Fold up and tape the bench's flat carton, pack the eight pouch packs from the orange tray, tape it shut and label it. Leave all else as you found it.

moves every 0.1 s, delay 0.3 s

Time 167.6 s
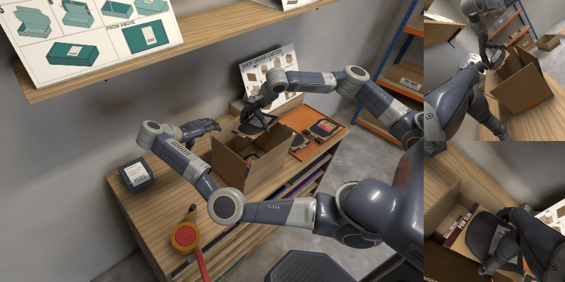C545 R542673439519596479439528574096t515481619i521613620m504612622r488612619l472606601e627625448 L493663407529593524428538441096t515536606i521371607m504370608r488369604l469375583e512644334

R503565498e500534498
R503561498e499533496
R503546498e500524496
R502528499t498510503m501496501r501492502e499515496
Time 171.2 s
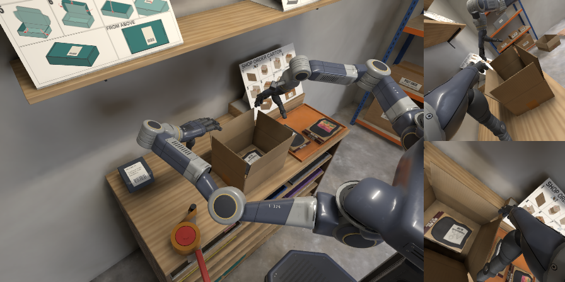C545 R565663460509598484440518578096t515471613i521623614m504623615r488623611l472618592e651620457 L493662408529593524428537441096t515536606i521371607m504370608r488369604l469375583e512643335

R563515535503503503500e561518489
R566521526503504502500e559521483
R568527518503504501500e560523477
R569531514502505500500e557525470
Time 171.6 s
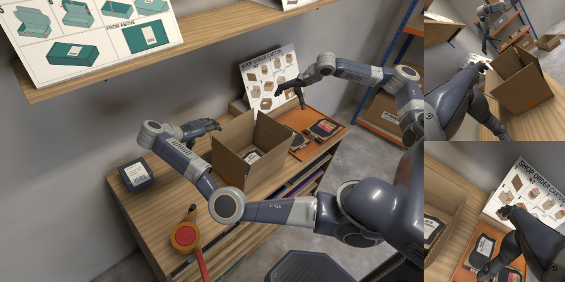C545 R594668482499599489443509582096t515471613i521623614m504623615r488623611l472618592e687628457 L493663408529593524428537441096t515536606i521371607m504370608r488369604l469375583e512643334

R569533514502505500500e549525466
R564536517503505499500e540525466
R559540520504506498500e530522469
R555544524504508497500e521521474
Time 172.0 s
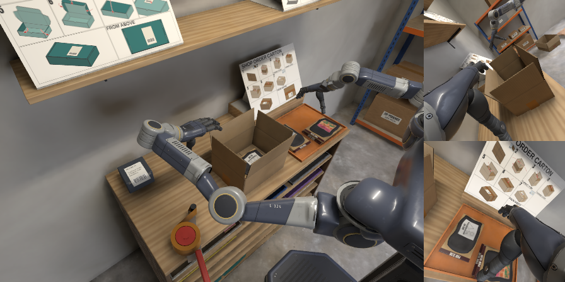C545 R620679489497600492448505585096t515471613i521623614m504623615r488623611l472618592e707636448 L493662408529593524428537441096t515536606i521371607m504370608r488369604l469375583e512644335

R548543525504508496500e512520481
R529528515503505497500
R510509504
hold
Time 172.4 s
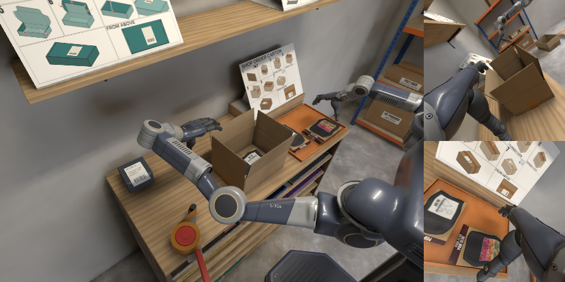C545 R645697499500600498457502590096t515471613i521623614m504623615r488623611l472618592e722646434 L493662408529593524428537441096t515536606i521371607m504370608r488369604l469375583e512643335

hold
hold
hold
R499499499
